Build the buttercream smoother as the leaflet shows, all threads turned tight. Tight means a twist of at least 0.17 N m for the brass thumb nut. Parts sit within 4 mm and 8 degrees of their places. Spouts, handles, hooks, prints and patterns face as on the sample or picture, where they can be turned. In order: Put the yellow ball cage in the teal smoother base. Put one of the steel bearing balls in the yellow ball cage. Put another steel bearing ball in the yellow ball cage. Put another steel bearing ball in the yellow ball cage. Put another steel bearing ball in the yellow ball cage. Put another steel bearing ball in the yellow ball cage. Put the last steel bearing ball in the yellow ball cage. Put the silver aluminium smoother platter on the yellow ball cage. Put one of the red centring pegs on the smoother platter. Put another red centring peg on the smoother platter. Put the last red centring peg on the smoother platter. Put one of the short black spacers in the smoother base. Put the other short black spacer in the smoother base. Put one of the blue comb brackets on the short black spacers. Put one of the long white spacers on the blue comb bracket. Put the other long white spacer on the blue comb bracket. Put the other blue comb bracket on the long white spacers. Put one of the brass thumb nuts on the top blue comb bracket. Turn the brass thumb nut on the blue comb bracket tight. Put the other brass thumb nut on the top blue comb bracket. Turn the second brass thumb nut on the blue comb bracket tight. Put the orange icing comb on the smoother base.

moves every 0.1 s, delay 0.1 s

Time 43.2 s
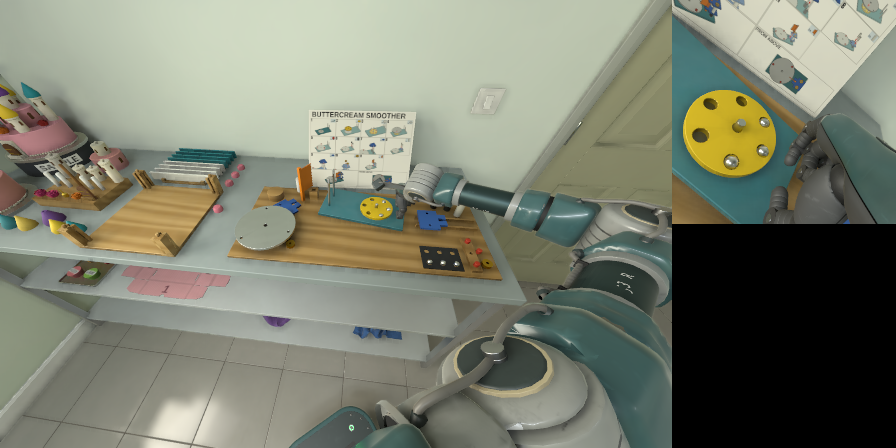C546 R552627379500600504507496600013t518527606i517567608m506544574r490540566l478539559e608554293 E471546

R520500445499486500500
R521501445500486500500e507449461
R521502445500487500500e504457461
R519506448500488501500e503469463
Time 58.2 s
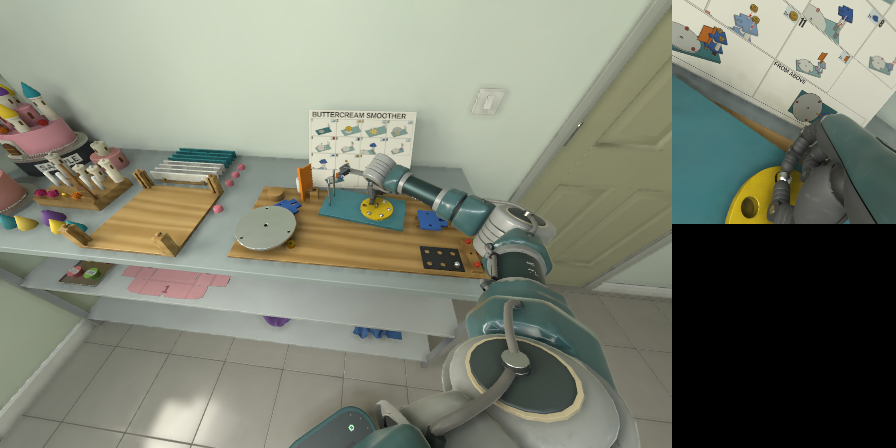C546 R533633406500600503527497596003t518533606i518558608m507544564r490541558l478541552e582581317 E471546

hold
Rt500502499i500498499
Rt500501500i500499500
Rt500499500i500501500
Rt500498500i500502500
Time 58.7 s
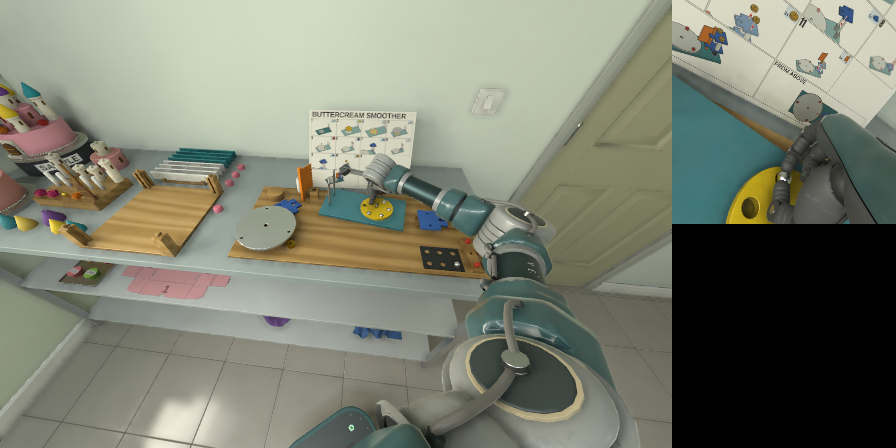C546 R533633406500600503527497596003t518533606i518558608m507544564r490541558l478541552e582581317 E471546

Rt500497500i500502500
Rt500497500i500503500
Rt500495500i499507499m500499504r500500502l500499502
Rt500497500m500500506r500499504l501498503
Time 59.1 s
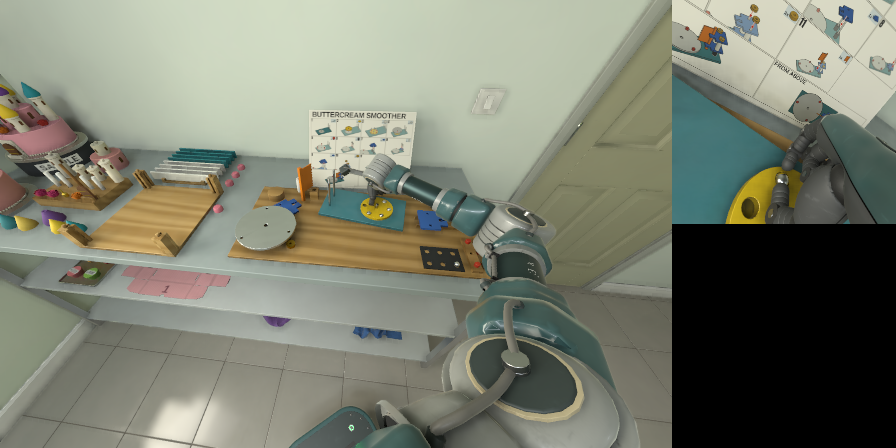C546 R533633406500600503527497596008t518530606i518561609m507544564r490541558l478541552e582581317 E471546

Rm500500506l501499505
Ri500501500m499500506
R500496498r500500502l500500503
R500490498r500500502
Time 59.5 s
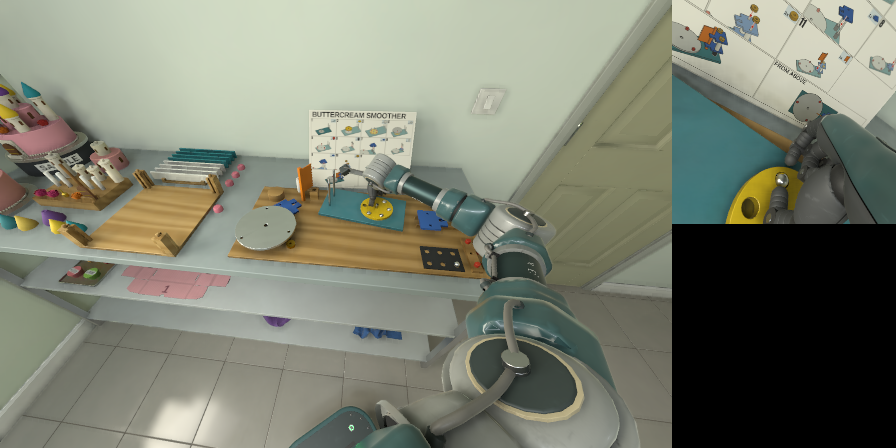C546 R533633406500600503527497596013t518527606i517567608m506544571r490540562l479539557e582581317 E471546

R504481493500501500500m500500501r500500502l500500502
R511474484500502500500r500500502
R520475473500504500500r500500502
R527483464500505500500
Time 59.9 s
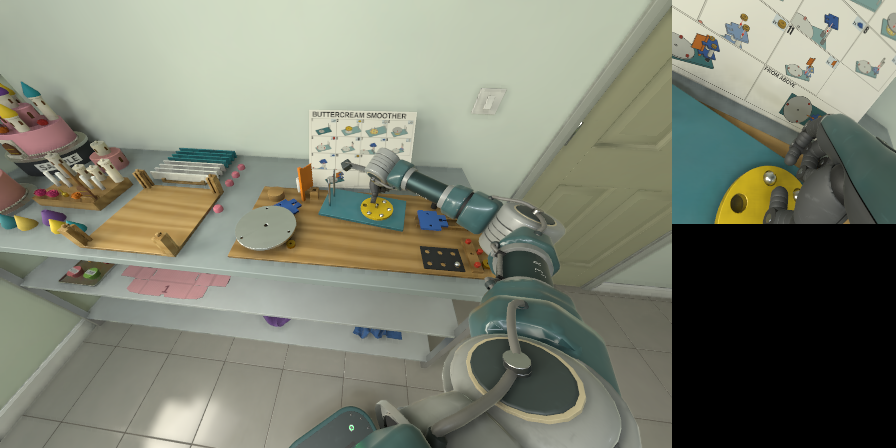C546 R536625402500600503529497596013t518527606i517567608m506544574r490540565l479539560e588576314 E471546

R531492459500506500500
R533498456500506500500
R534502454500506500500
R535504453499507500500
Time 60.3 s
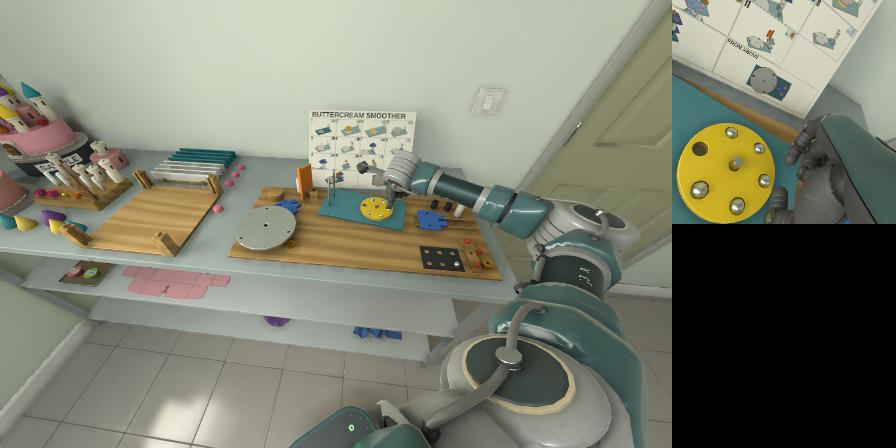C546 R547622389500600504536496593013t518527606i517567608m506544574r490540566l479539560e598569305 E471546

R535504453499507500500
R535504454500507500500
R535504454500506500500e517459464
R535504454499507500500
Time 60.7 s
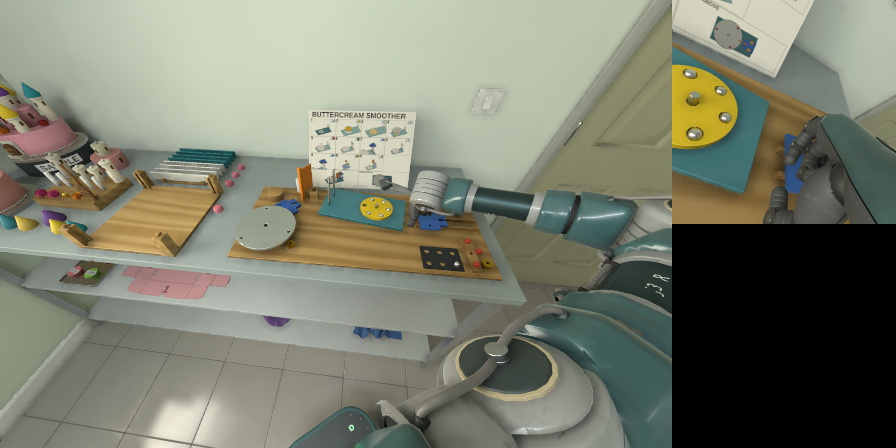C546 R561624370501600504544496590013t518527606i517567608m506544574r490540566l479539560e609553292 E471546

R535504454499507500500
R535505453500507500500
R534507455500506500500
R531511459500506500500
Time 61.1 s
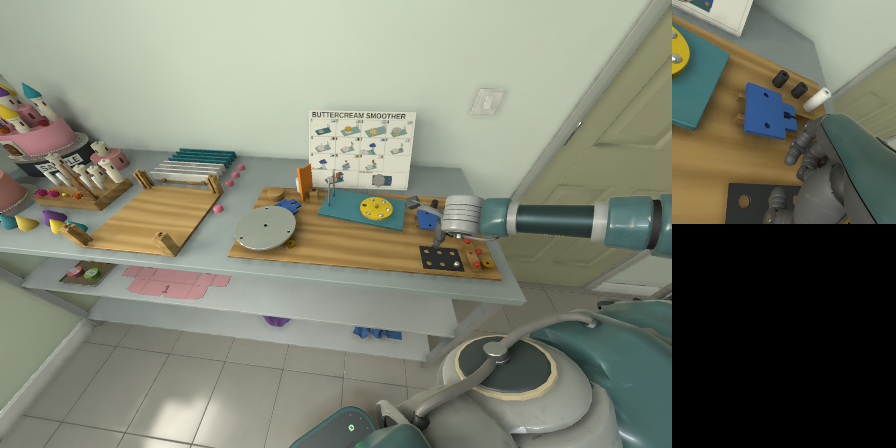C546 R575627352501600503553497585013t518527606i517567608m506544574r490540566l479539560e613538277 E471546

R523514469499504500500
R513515483
R505512493500501500500
R501507498
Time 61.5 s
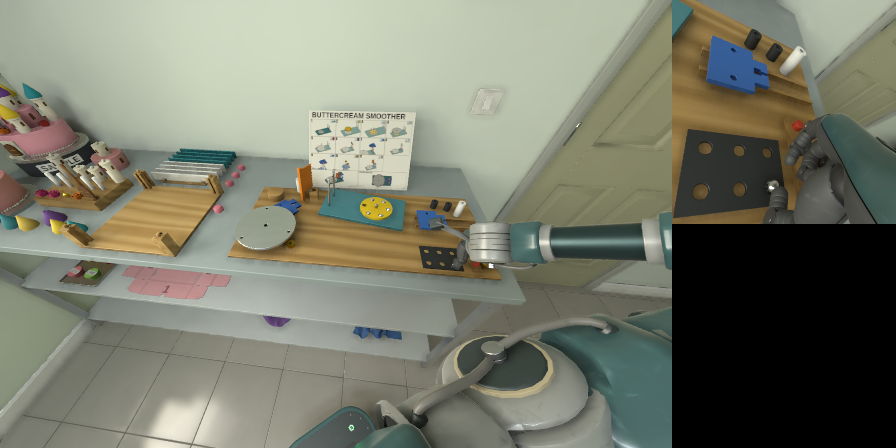C546 R585632340501600503557497582013t518527606i517567608m506544574r490540566l479539560e613530271 E471546

hold
hold
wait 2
R499500500
R499500501
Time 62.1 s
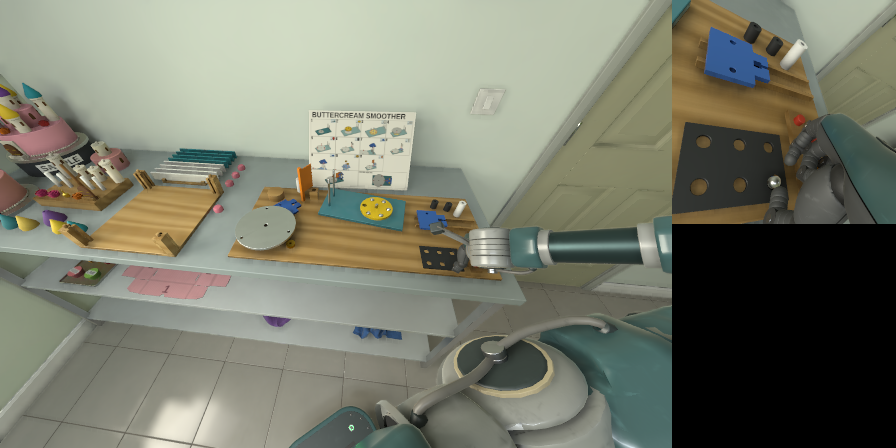C546 R586633339501600503558497581013t518527606i517567608m506544574r490540566l479539560e613531271 E471546

hold
hold
hold
R499504499
R499509498
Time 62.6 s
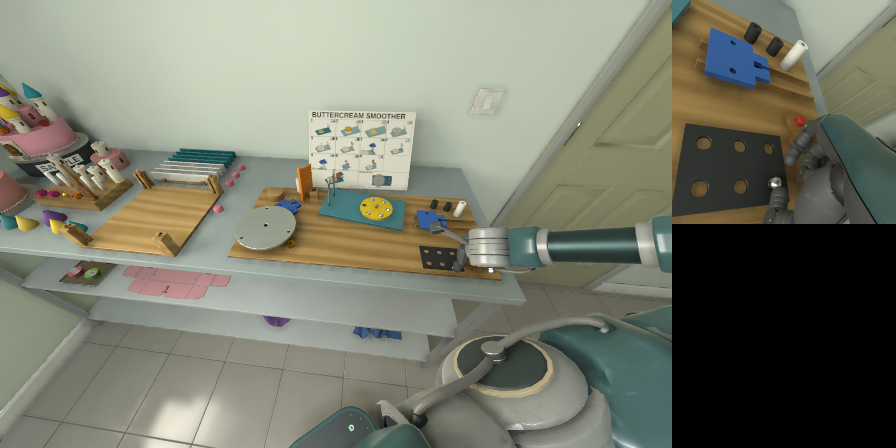C546 R586633340501600503558497581013t518527606i517567608m506544574r490540566l479539560e613531271 E471546

R499513498499500500500
R499512499
R499508499
hold
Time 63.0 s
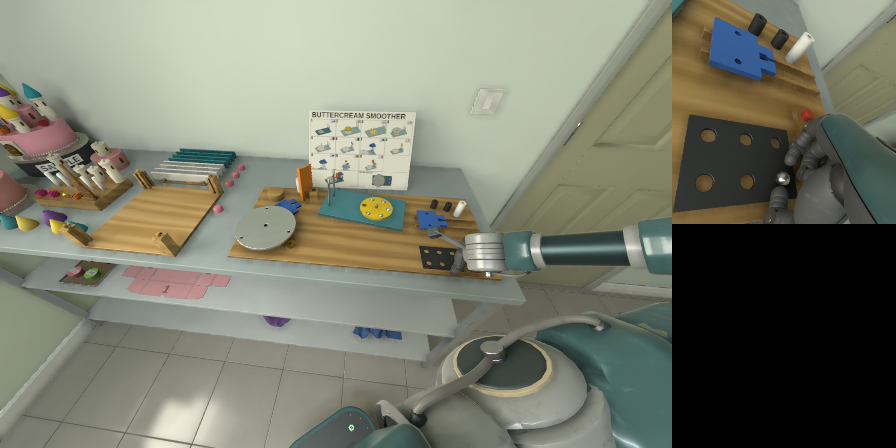C546 R585638340501600502558498581013t518527606i517567608m506544574r490540566l479539560e613534274 E471546

hold
hold
Rt500504500i500495500
hold
Ri500495500
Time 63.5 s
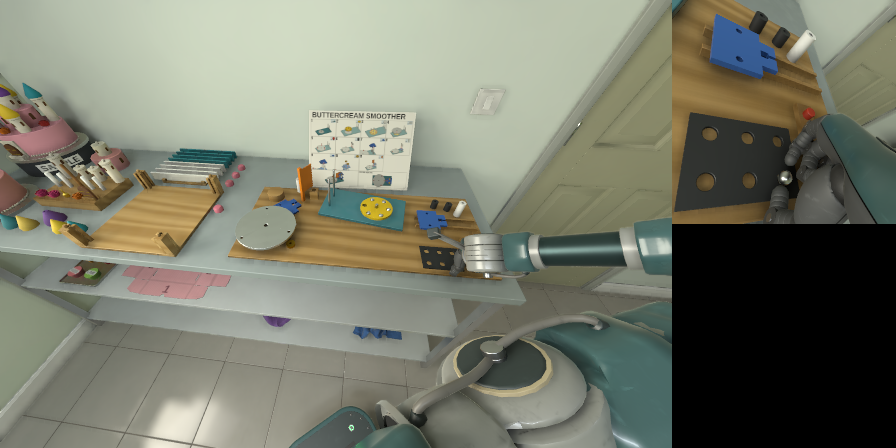C546 R586638340501600502558498581012t518528606i517566607m506544574r490540566l479539560e613534274 E471546

Rt500502501i501495501
Rt500502501
Rt500502501i500495501
Rt500503500i500495500
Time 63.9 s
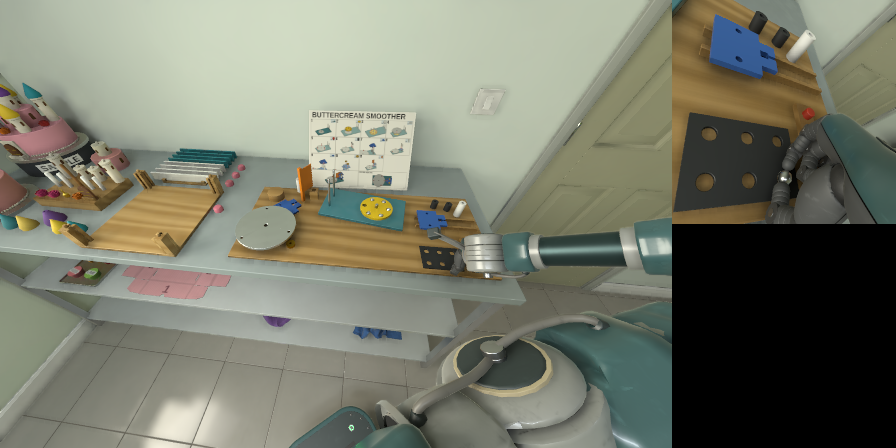C546 R586638340501600503558498581005t518532606i519560608m506544574r490540566l479539560e613534274 E471546

Rt500500499i500499499
Rt501502498i501497498m500500498r500500498l500500498
Rm500500497r500500497l501500497
R498497499t500503499m500500497r500500497
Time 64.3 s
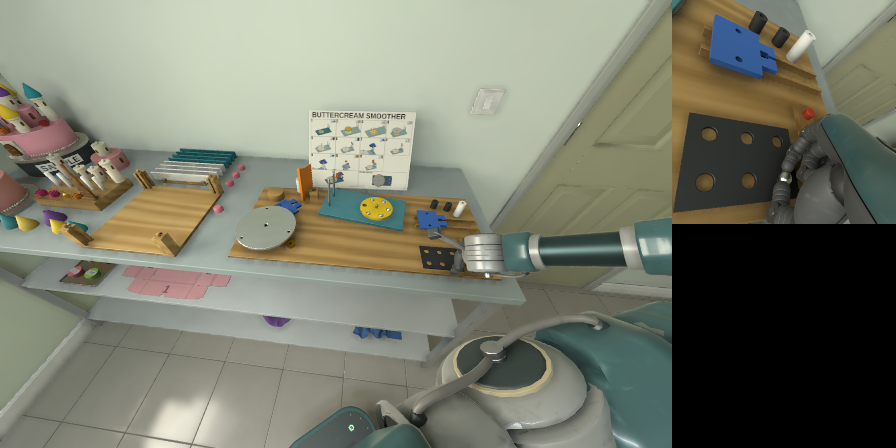C546 R586638340501600503558498581003t518533606i519558607m506544573r490540565l479539559e613534274 E471546

R497489500i500496499m500500497r500500497l501500497
R491482507500499500500
R480479519500497500500m500500497r500500497l500500498e501507503
R467482531500495500500m500500497l500500498
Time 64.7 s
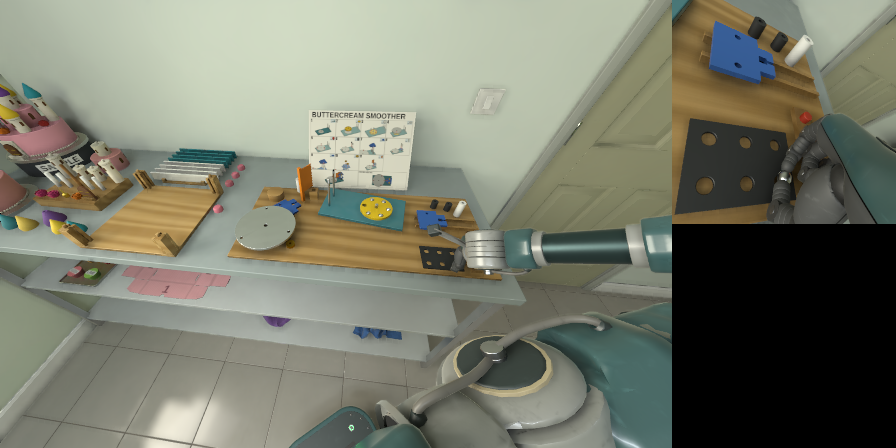C546 R584635340501600502558498582003t518534606i518558608m506544569r490540561l479539556e613532273 E471546

R459489539500493500500
R456494542500493500500m500500497r500501498l500501498
R455496543500493500500
R455495543501493500500
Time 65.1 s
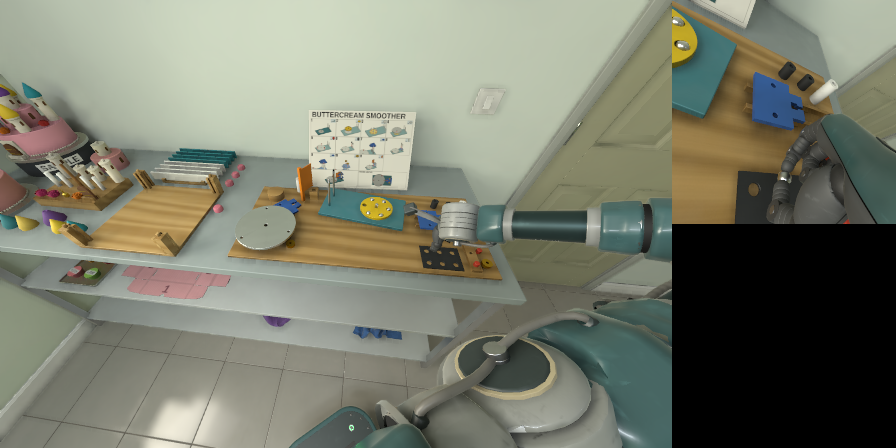C546 R570630355500600502551498586003t518534606i518558608m506544566r491540559l479540553e612543282 E471546

R455496543501492500500m500501499r499502499l500501499
R455495543501492500500
R455496542500493500500
R455495542501493500500
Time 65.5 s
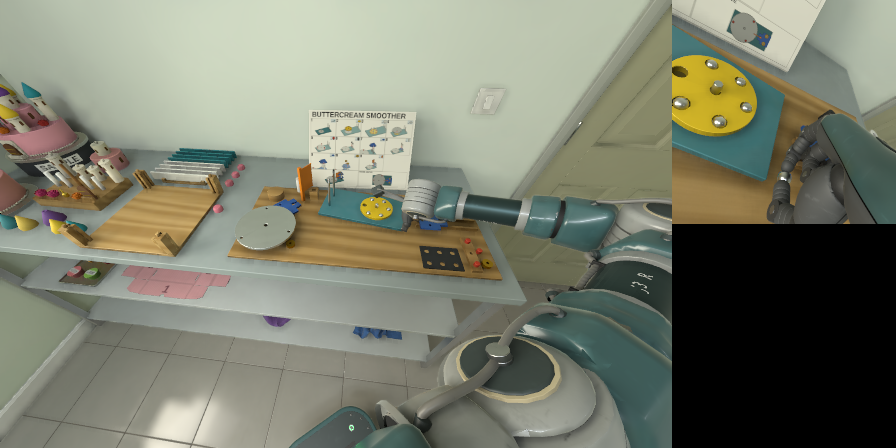C546 R552628372500600502541498591003t518534606i518558608m506545564r490542557l478541552e606561297 E471546

R455496542501493500500e464531535
R457498541501493500500
R459501539501493500500
R468507530501495500500
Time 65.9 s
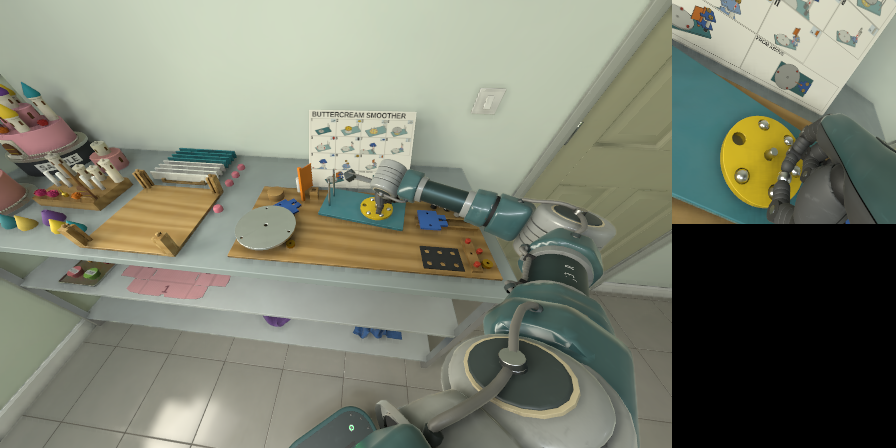C546 R534627390500600502532498595003t518534606i518558608m506545564r490543557l478541552e591574311 E471546

R481512517501497500500
R493512506
hold
R499501499
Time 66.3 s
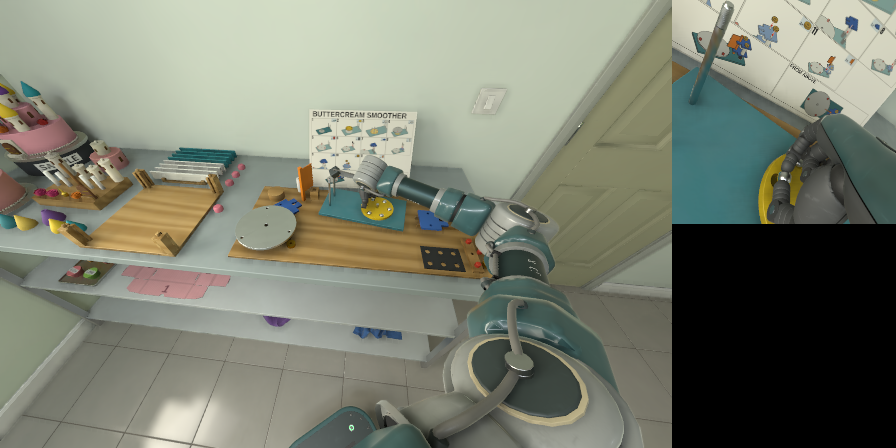C546 R525631399500600503527498596003t518534606i518558608m506545564r490543557l478541552e582580317 E471546

hold
hold
R500503499
R500505499
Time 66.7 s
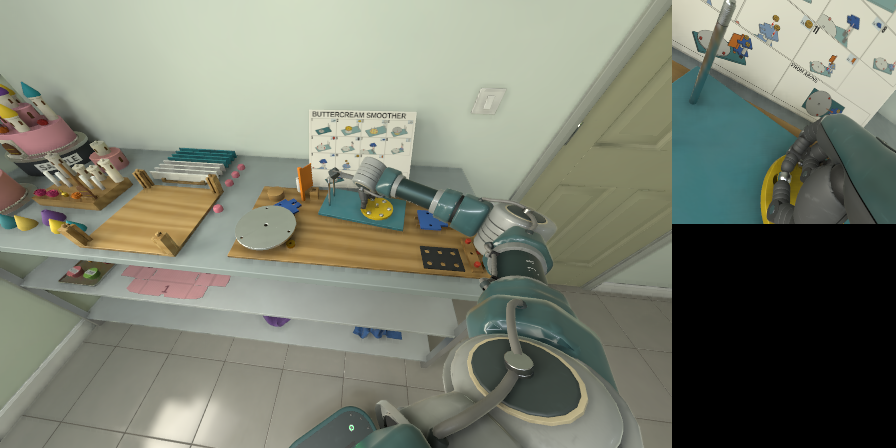C546 R525631399500600503527497596003t518534606i518558608m506545564r490543557l478541552e582580317 E471546

R500505499
hold
hold
hold
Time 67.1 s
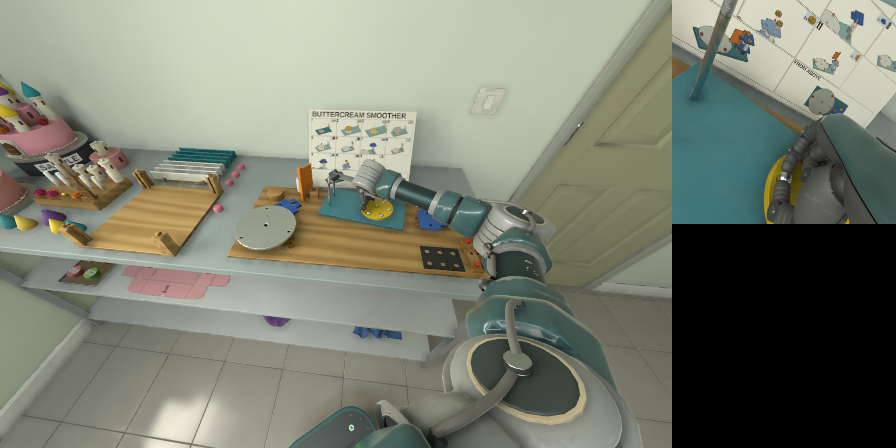C546 R525633399500600503527497596003t518534606i518558608m506545564r490543557l478541552e581580317 E471546

hold
R500499498
hold
hold
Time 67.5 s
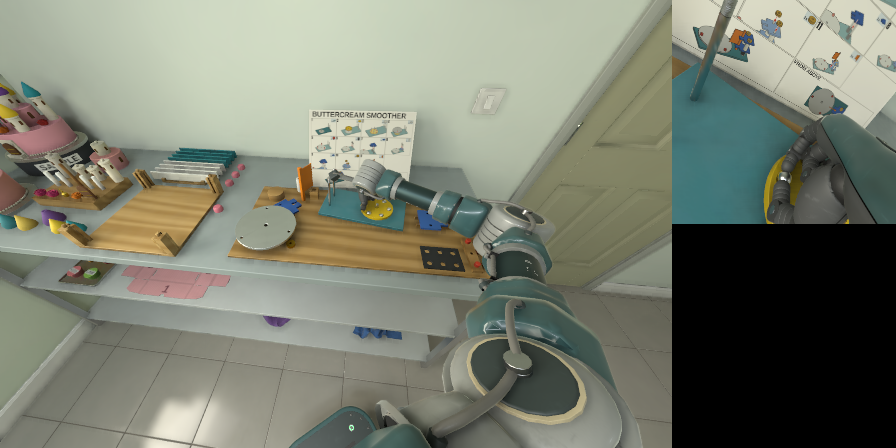C546 R525633399500600503527497596003t518534606i518558608m506545564r490543557l478541552e581580317 E471546

R500499498
hold
hold
hold
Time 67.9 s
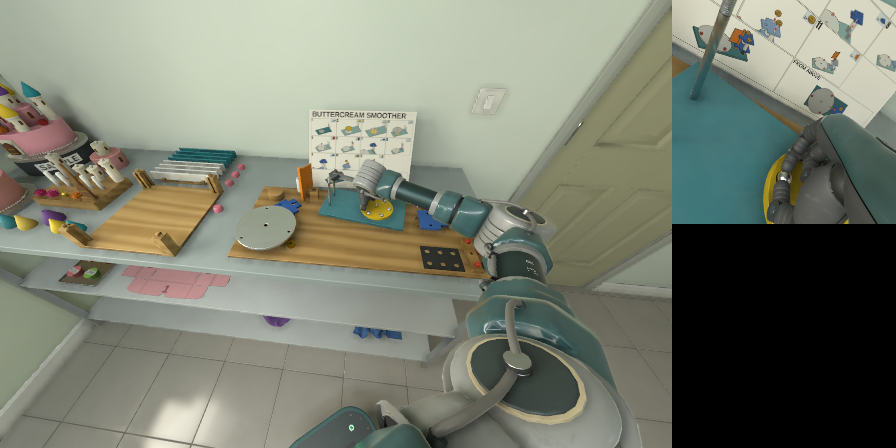C546 R525633399500600503527497596003t518534606i518558608m506545564r490543557l478541552e582580317 E471546

Rt500501500i501498499
Rt500499500i500499500
Ri500501500
Rt500498500i499502500
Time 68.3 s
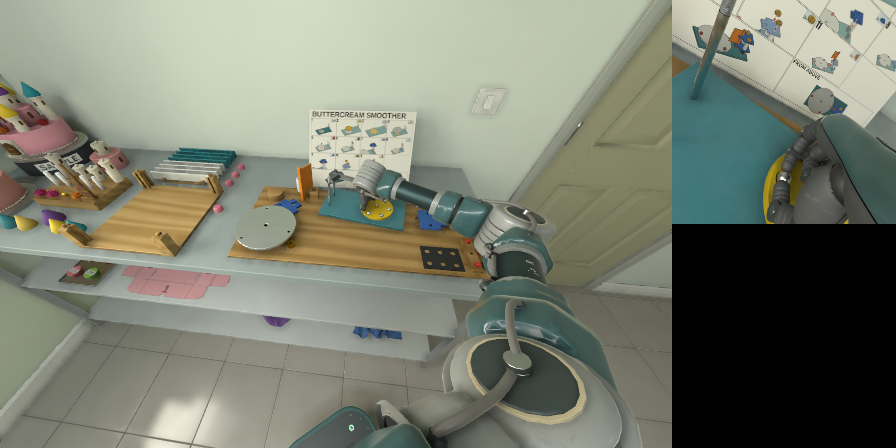C546 R525633399500600503527497596004t518533606i519558608m506545564r490543557l478541552e582580317 E471546

Rt500498500i499503500
Rt500497500i500503500
Ri500504500
hold
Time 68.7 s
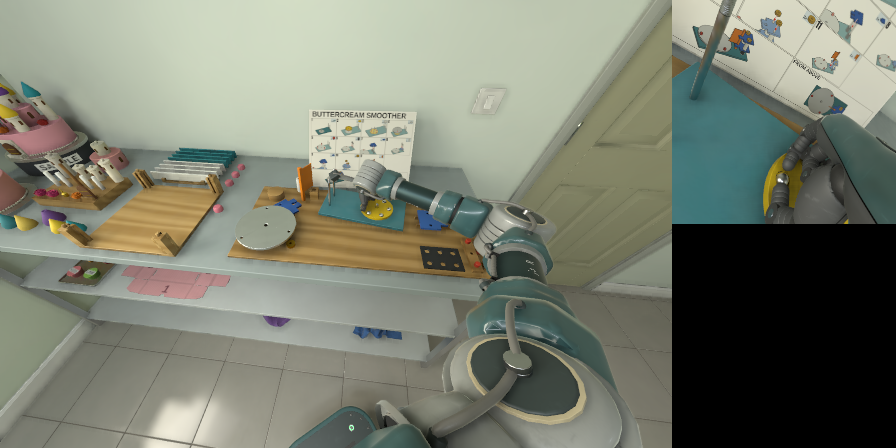C546 R525633399500600503527497596008t518530606i518561608m506545564r490543557l478541552e582580317 E471546

hold
hold
R499496498
R499491498
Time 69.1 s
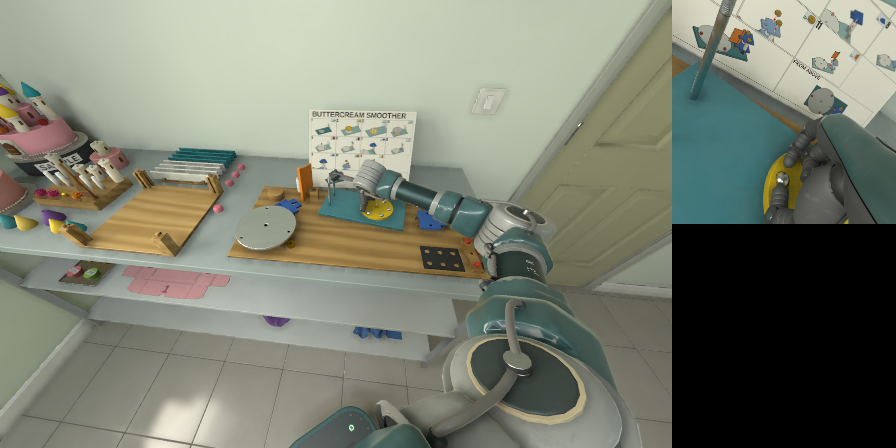C546 R525633399500600503527497596010t518529606i518564608m506545564r490543557l478541552e582580317 E471546

R499483493i500501500m500499503r500500502l500500502
R499475485m500500506r500500504l500500503
R497470475m500499507r500500504l500500503
R496470465m500500506r500498505l501497504
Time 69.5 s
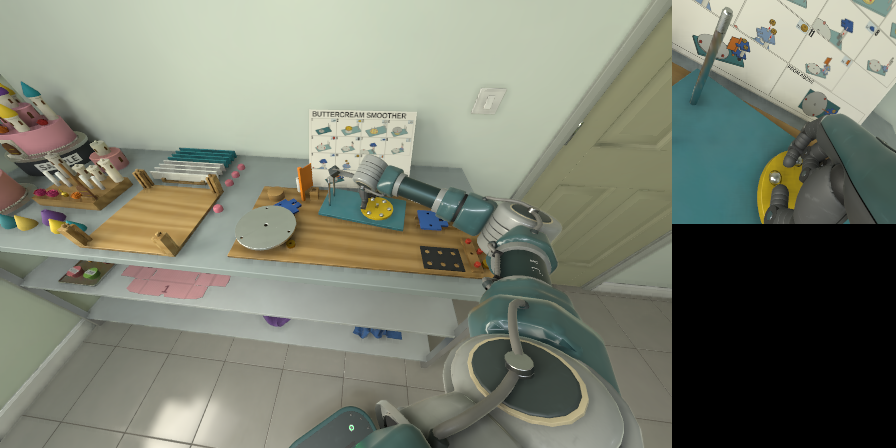C546 R525627396500600503527497596010t518529606i518565608m506544567r490542559l478541554e583578316 E471546

R495473460m500500504l501498503
R496476461r500498503l501499503
R496481468r500500502
R497488478m500500501r500500502l500500502
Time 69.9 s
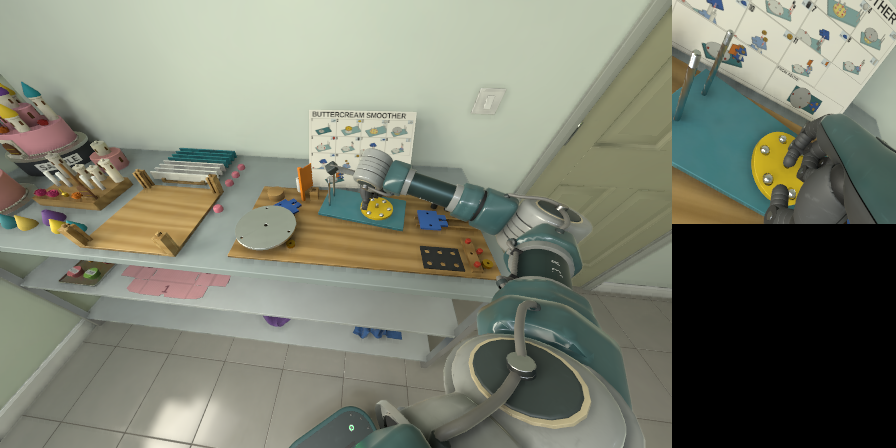C546 R524616382500600504527497596010t518529606i518565608m506544573r490540564l479539558e589574314 E471546

R498493487l500500501
hold
hold
hold
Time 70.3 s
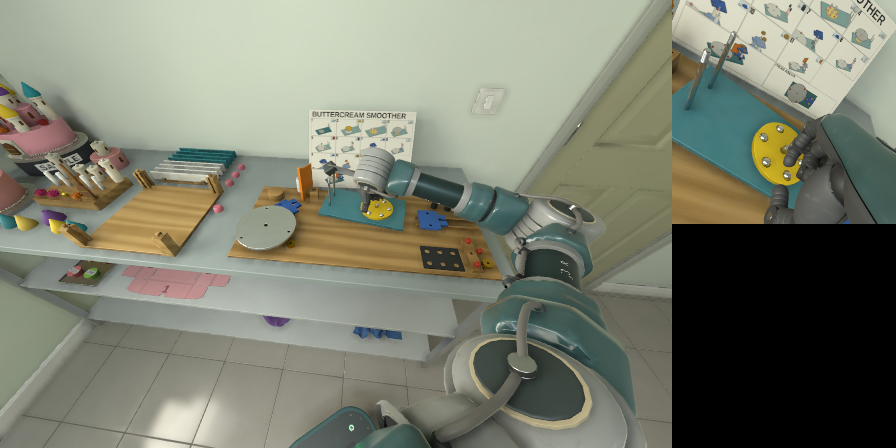C546 R523613376500600503528497596010t518529606i518565608m506544574r490540566l478539560e591572313 E471546

Rt500499501i499501502m500500501
Rt500493509i499509511m499501512r500499505l501500501
Rt501479517i498524516m499509531r499501525l502497513
Rt500470516i502533512m498537546r497527550l499509538
Rt499470507i503525504m499559536r498561547l493541546
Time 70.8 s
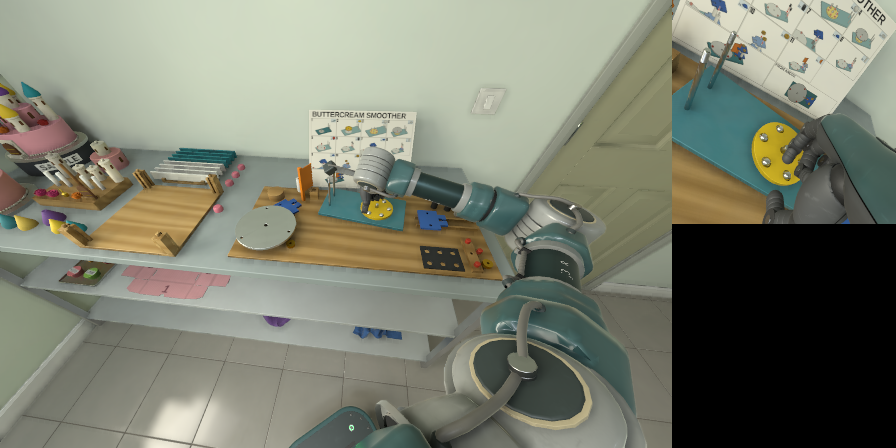C546 R523613376500600503527497596026t518520617i516577621m505544590r490538575l480537564e591572313 E471546

Rt498481500i502514499m499551516r499559526l492564526
Rt497490498i503506499r500533505l492551504
Rt498495499r500514498l500523495
Rm500503500r500508499l501507497
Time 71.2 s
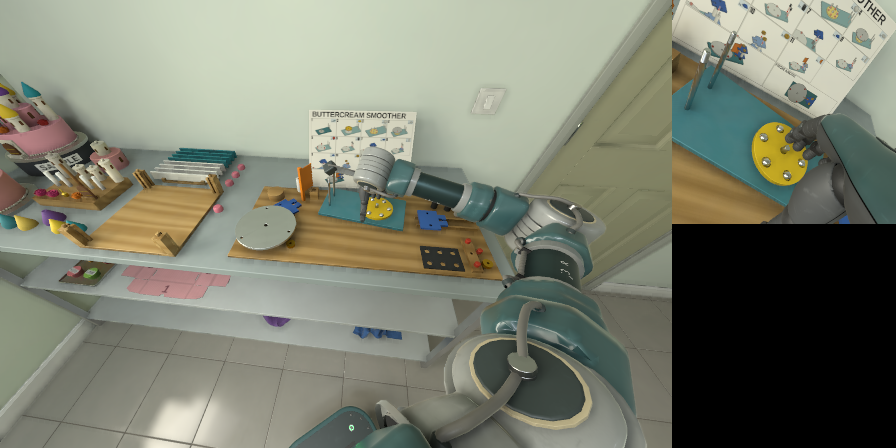C546 R523613376500600503527497596096t516489623i520605624m504605625r488600623l471599605e591572313 E471546

Rl501504497
hold
hold
hold
R497500498
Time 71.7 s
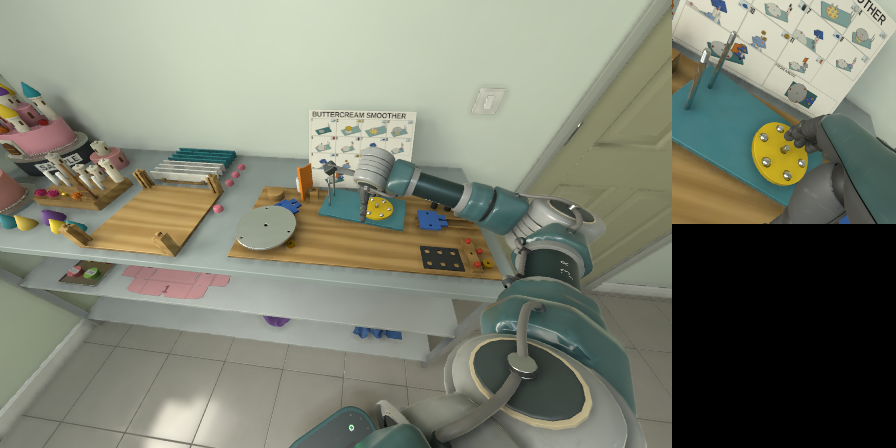C546 R523613376500600503527497596096t515488623i521606624m504607625r488607622l472601604e591572313 E471546

R493501497499499502500
R486503495498498505500
R480505493496497509500
R472507490495497511500e497500503
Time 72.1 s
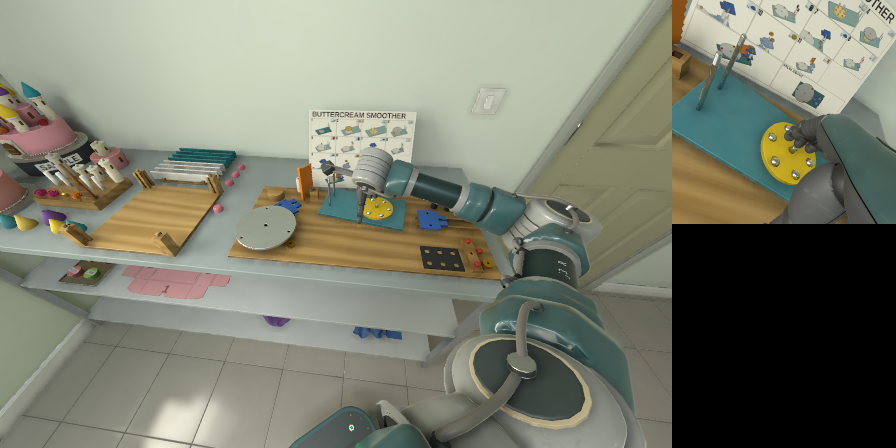C546 R519614375495600501526500597096t515488623i521606624m504607625r488607622l472601604e590573313 E471546

R465507487493497514500e496500504
R459506484492496517500e493501505
R453505481490496520500e493503505
R448503477488497522500e492503506
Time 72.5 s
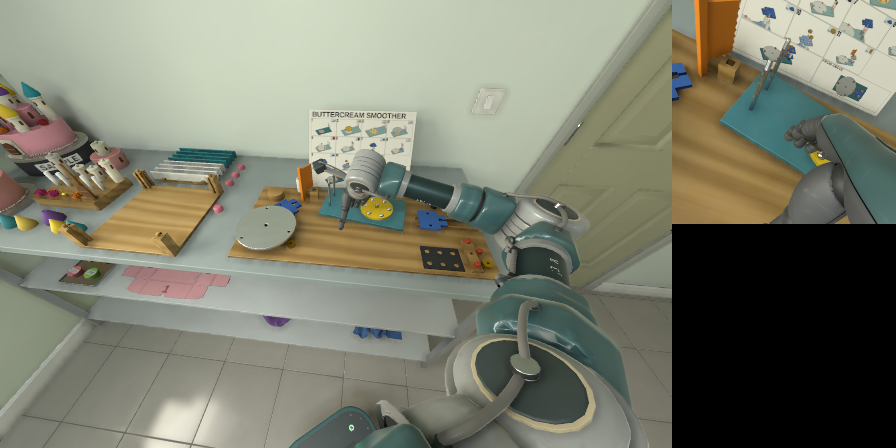C546 R504617370475596490519515597096t515488623i521606624m504607625r488607622l472601604e588574315 E471546

R443499473485498525500e490504507
R439494469483498527500e488504508
R437489465481499529500e487504508
R436482463478501530500e485503509
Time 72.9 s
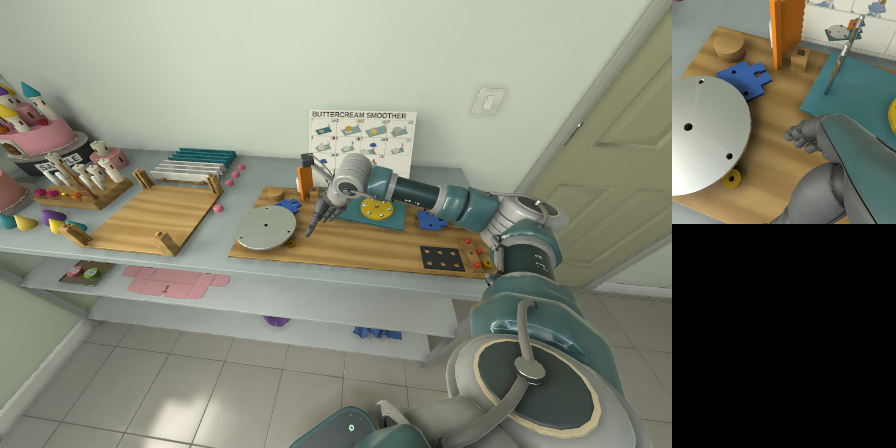C546 R480615358445578470507540591096t515488623i521606624m504607625r488607622l472601604e583575318 E471546

R436474462474502531500e485502509
R438467463470504531500e482502510
R440461466467506531500e481503510
R444456470464508530500e480502510
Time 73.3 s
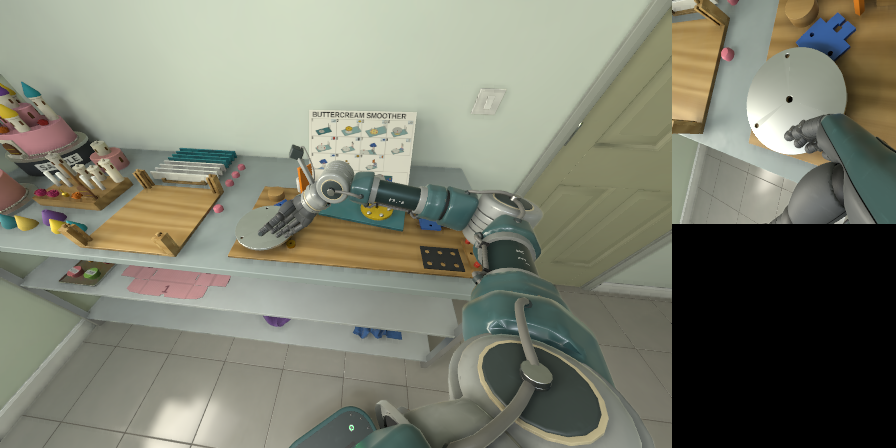C546 R454603343419534451487570570096t515488623i521606624m504607625r488607622l472601604e576576322 E471546

R448451476461509529500e480501510
R454450484458511527500e478500510
R458451492456513525500e477500510
R462455501453514522500e475499510
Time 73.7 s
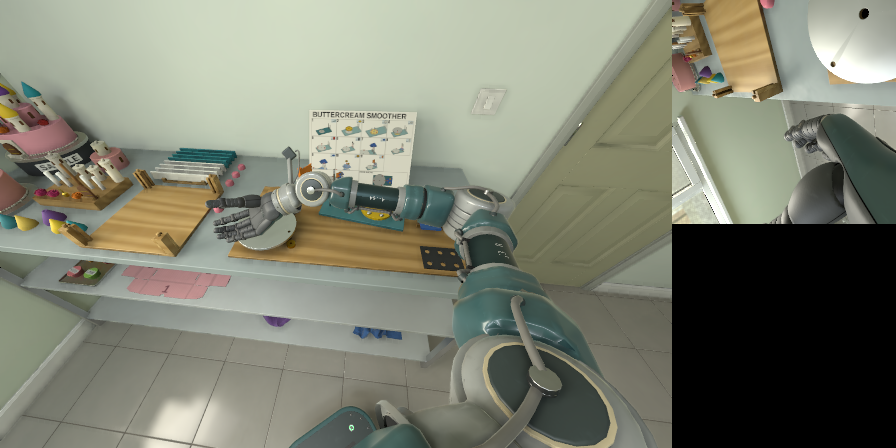C546 R434582335411474461462588529096t515488623i521606624m504607625r488607622l472601604e568576326 E471546

R466463510451515520500e475499509
R470473518450517517500
R474484523450518513500
R476495525450519510500e473496507
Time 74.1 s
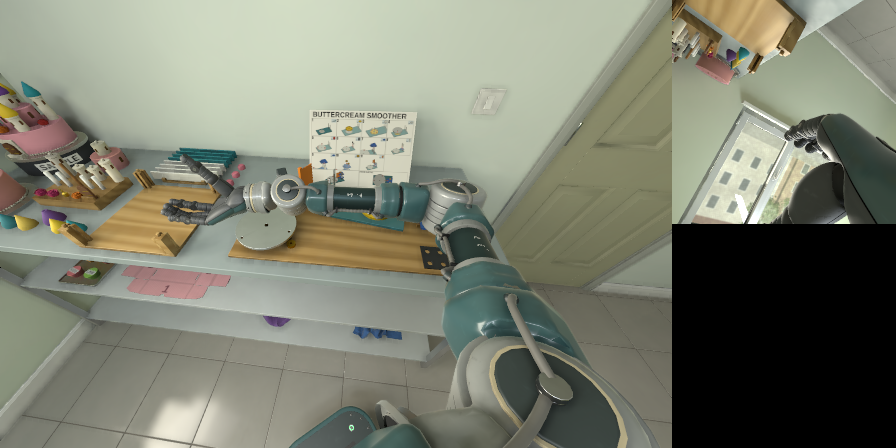C546 R421567343420441511440578481096t515488623i521606624m504607625r488607622l472601604e557575330 E471546

R479507526452520507500e471493507
R482519524455522503500e471493506
R485526520459522500500e471491505
R488532514463522496500
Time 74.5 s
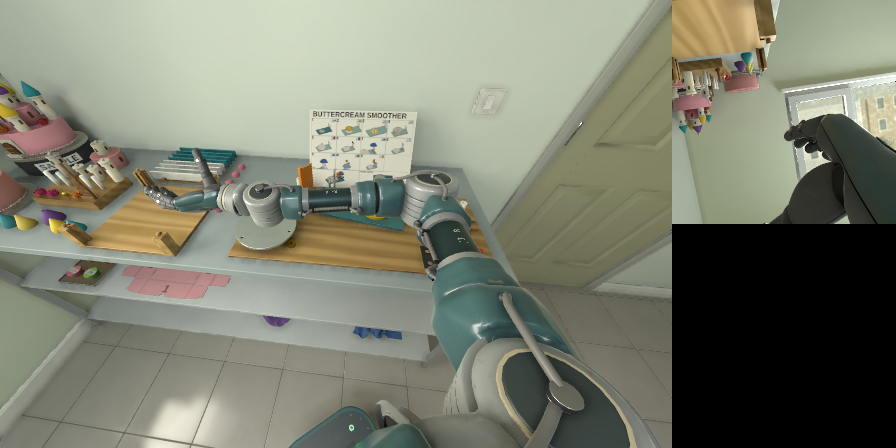C546 R414572356436461566425551458096t515488623i521606624m504607625r488607622l472601604e546572333 E471546

R491535507468521492500
R495535501473520488500
R498534495477518485500
R501532490481516482500
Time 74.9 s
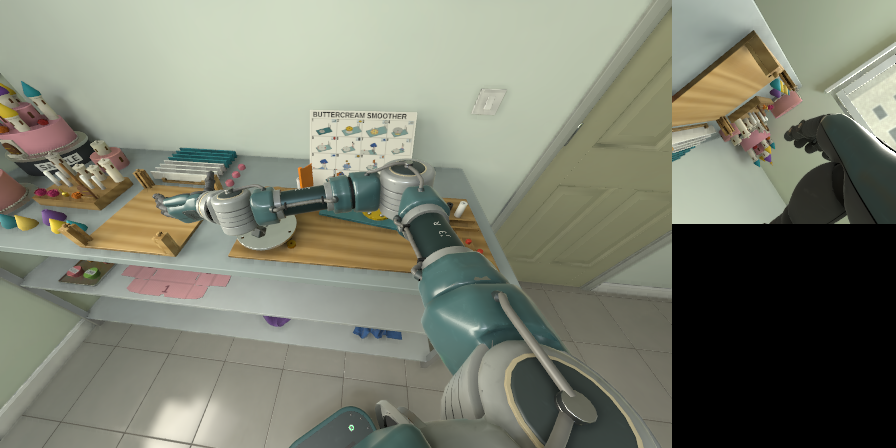C546 R412588360457501590419543461096t515488623i521606624m504607625r488607622l472601604e534567335 E471546

R504530484484514479500
R507526480487512477500
R510522477488509476500
R512518475489507476500
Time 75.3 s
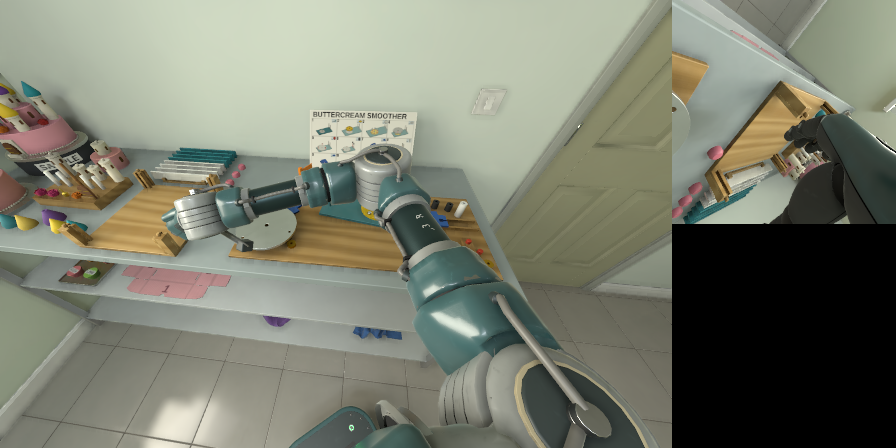C546 R415601354479530593427558465096t515488623i521606624m504607625r488607622l472601604e522560334 E471546

R514514474490506476500
R516511473492505477500e474480492
R517507474493504478500e477479492
R517505475493503479500e480481492
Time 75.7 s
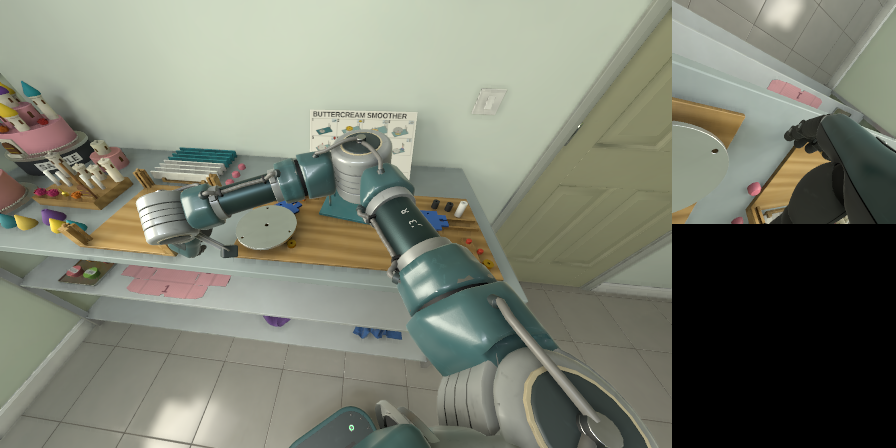C546 R422606344499545589446575462096t515488623i521606624m504607625r488607622l472601604e512552332 E471546

R517502476493502480500e481486492
R516501478494502481500e483488492
R515498479495502483500e484490492
R513497481495501486500e487491493
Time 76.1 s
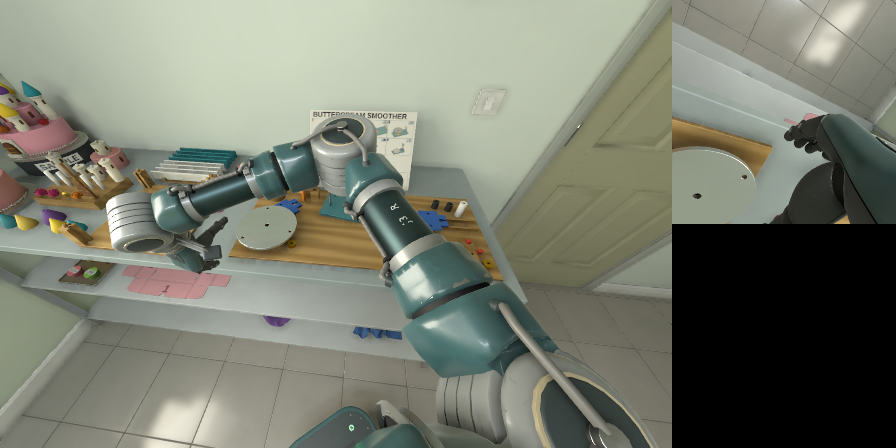C546 R430608335514550585467583456096t515488623i521606624m504607625r488607622l472601604e505546329 E471546

R512496484496501488500e490491494
R510497487497501489500
R508497489498501491500
R505498491498500494500
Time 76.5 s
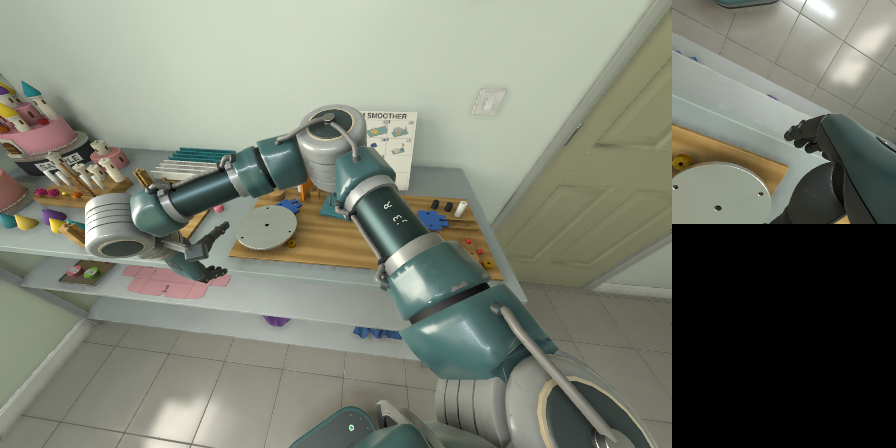C546 R435607329524552582480586452096t515488623i521606624m504607625r488607622l472601604e500542326 E471546

R503498495499500497500
R502499497
R501499498500500499500
hold
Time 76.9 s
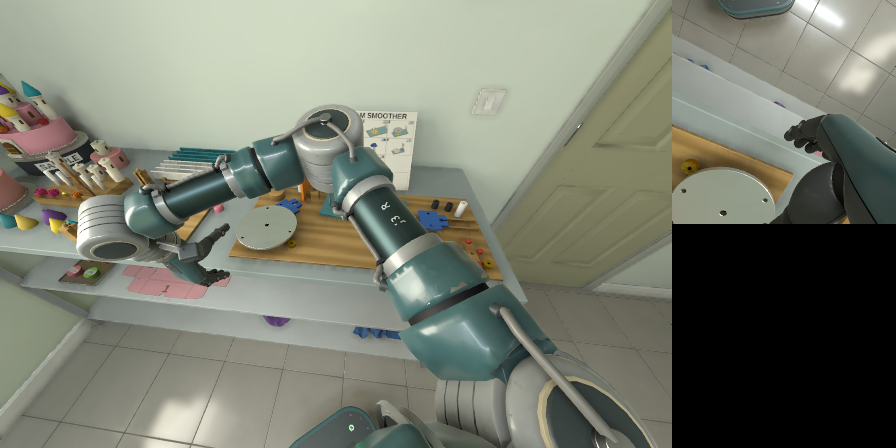C546 R436606328526552582484586451096t515488623i521606624m504607625r488607622l472601604e499542326 E471546

hold
R499500499
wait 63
Rt500503501i500498501m500499500r500499500l500501500
R500500499t500511501i500489501m500494500r500494500l500494503
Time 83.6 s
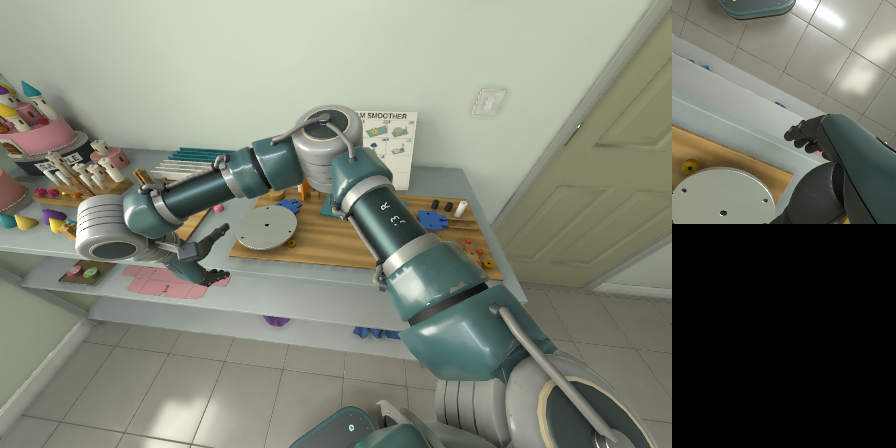C546 R436606328526552582485586451096t515488623i521606624m504607625r488607622l472601604e499542325 E471546

R500501500t500516501i500484501m500488500r500488500l500490505
R501503501t500513500i500488500m500488500r500489499
R501504501t500511500i500490500m500488500r500490499l500490502
R501505502t500512500i500488500m500488500r500489500l500489501
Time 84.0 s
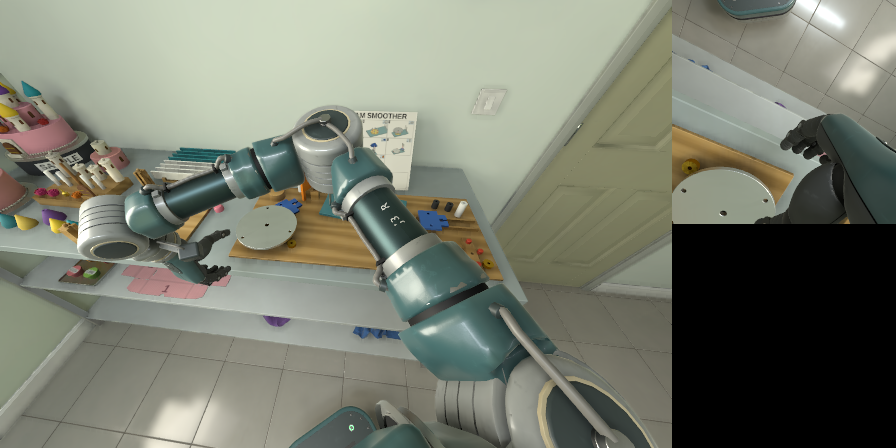C546 R436607328526552582485586451075t515503624i521591625m504596625r488596622l472592608e499542326 E471546

R501507503t500514500i500488500m500488500r500487500l500487500e500500500
R502509504t500511500i500488500m500488500r500488500l500488500e501502501
R502510504t500510500i500488500m500488500r500488500l500489500
R503512506t500509500i500495500m500488500r500488500l500495500
